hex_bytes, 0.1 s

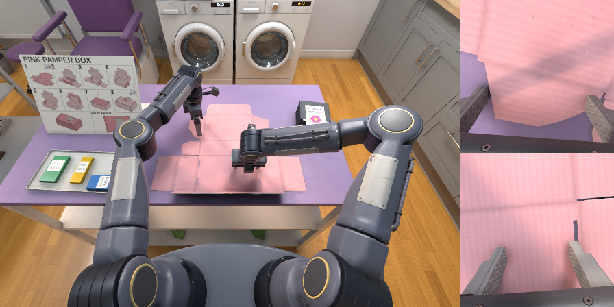R 60 678 418, 0 96 28, 100 0 0, 69. L -138 678 629, 1 100 -7, 19 -7 -98, 110. Base. Head 0 55. Camera 695, 0 82 57, 100 0 0

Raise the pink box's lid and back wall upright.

8008008008008008005D97FE811800800800800000800800800800800
